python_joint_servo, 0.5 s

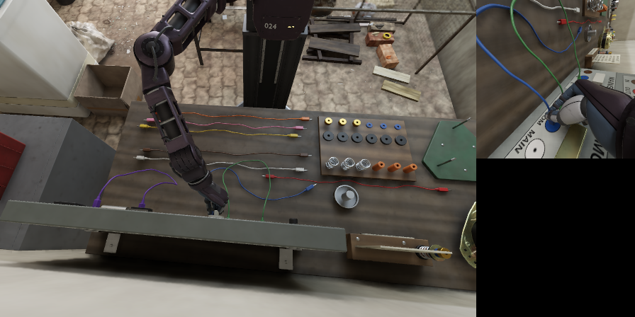R joints 85 35 -108 64 110 -28 -90, 669 -163 70, 66 -19 -72, -1 96 -26, 0, tips 16 33 105, 14 46 106, 6 37 55, -8 34 49, -18 34 44. Torso joints 689. Base. Camera 750 -63 739, -36 -6 -93, -9 100 -3
arm.servo_j([1.490, 0.604, -1.888, 1.124, 1.914, -0.497, -1.575])
arm.gripper.move(0.000)
arm.move_thumb(0.016, 0.033, 0.105)
arm.move_index(0.014, 0.046, 0.106)
arm.move_middle(0.006, 0.037, 0.055)
arm.move_ring(-0.008, 0.034, 0.049)
arm.move_little(-0.018, 0.034, 0.044)
torso.move(0.689)
base.move(0.000, 0.000, 0.000)

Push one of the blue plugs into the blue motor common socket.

arm.servo_j([1.470, 0.591, -1.855, 1.071, 1.938, -0.510, -1.629])
arm.move_thumb(0.013, 0.044, 0.102)
arm.move_index(0.015, 0.035, 0.102)
arm.move_ring(-0.009, 0.035, 0.049)
arm.move_little(-0.018, 0.035, 0.044)
